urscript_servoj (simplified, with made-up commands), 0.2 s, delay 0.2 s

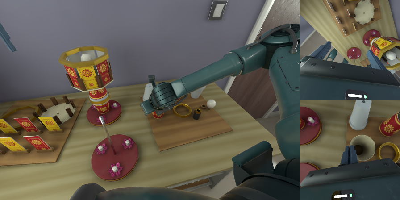R joints 107 47 -125 126 -134 67 -96, 475 -202 83, 59 -7 -80, 10 -98 16, 2. L joints 137 24 -128 64 -46 97 -122, 523 211 373, 0 0 -100, 50 -86 0, 110. Torso joints 348. Base. Head -24 41. Camera 106 -34 484, 69 -30 -66, -40 -92 0
right: servoj([1.8598, 0.8258, -2.1746, 2.1947, -2.3397, 1.1611, -1.6750])
right: rq_move(250)
left: servoj([2.3993, 0.4104, -2.2391, 1.1150, -0.8048, 1.6989, -2.1214])
left: rq_move(0)
set_torso([0.348])
set_base([0.000, 0.000, 0.0000])
set_head([-0.4112, 0.7215])

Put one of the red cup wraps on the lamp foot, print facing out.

right: servoj([1.9478, 0.8174, -2.1636, 2.2247, -2.2453, 1.1819, -1.6957])
right: rq_move(255)
left: servoj([2.4005, 0.4087, -2.2382, 1.1099, -0.8040, 1.7033, -2.1232])
set_torso([0.346])
